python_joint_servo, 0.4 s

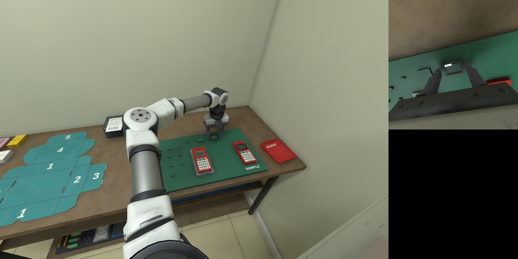R joints -2 100 100 78 78 83 116, 727 -356 39, 0 0 -100, -18 -98 0, 58. Torso joints 569. Base. Camera 247 -33 569, 69 -30 -66, -40 -92 0
arm.servo_j([-0.036, 1.739, 1.746, 1.359, 1.365, 1.440, 2.029])
arm.gripper.move(0.058)
torso.move(0.569)
base.move(0.000, 0.000, 0.000)

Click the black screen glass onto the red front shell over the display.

arm.servo_j([-0.038, 1.731, 1.753, 1.364, 1.372, 1.431, 2.025])
